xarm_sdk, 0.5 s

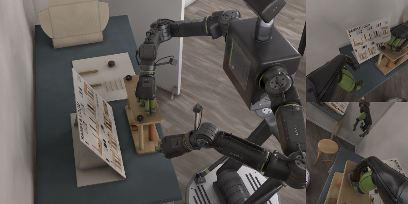R 444 -33 201, 0 2 -100, 34 94 2, 25, tips 15 25 124, 24 65 124, 6 65 123, -10 43 56, -22 42 51. L 435 215 228, -13 -44 -89, -97 23 3, 36, tips 15 -21 124, 24 -73 126, 6 -72 125, -10 -40 66, -21 -39 59. Base. Camera 779 1195 1410, -20 -71 -68, -96 28 0
right.set_servo_cartesian([443.8, -33.0, 201.5, 178.9, -0.2, 160.3])
right.set_gripper_position(223)
right.move_thumb(15.4, 24.7, 124.1)
right.move_index(23.6, 65.1, 124.3)
right.move_middle(6.2, 64.7, 122.9)
right.move_ring(-9.8, 42.6, 55.9)
right.move_little(-21.9, 41.8, 51.2)
left.set_servo_cartesian([435.2, 215.0, 228.3, 178.4, -27.2, -102.7])
left.set_gripper_position(321)
left.move_thumb(14.8, -21.3, 124.0)
left.move_index(23.7, -72.8, 125.5)
left.move_middle(6.4, -72.4, 124.9)
left.move_ring(-10.2, -40.1, 65.7)
left.move_little(-21.0, -38.9, 59.2)
base.move(0.0, 0.0, 0.0)

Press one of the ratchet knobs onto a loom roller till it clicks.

right.set_servo_cartesian([443.4, -34.1, 196.5, 179.7, -0.7, 160.2])
right.set_gripper_position(94)
right.move_thumb(16.9, 44.4, 118.9)
right.move_index(22.5, 57.7, 122.4)
right.move_middle(5.6, 58.0, 121.6)
right.move_ring(-9.9, 42.4, 55.9)
right.move_little(-21.4, 41.6, 51.4)
left.set_servo_cartesian([436.6, 215.2, 227.7, 178.3, -27.2, -102.7])
left.move_thumb(14.2, -20.6, 123.9)
left.move_index(23.8, -72.9, 125.6)
left.move_middle(6.2, -73.0, 125.2)
left.move_ring(-10.3, -40.5, 65.5)
left.move_little(-20.8, -38.8, 59.5)
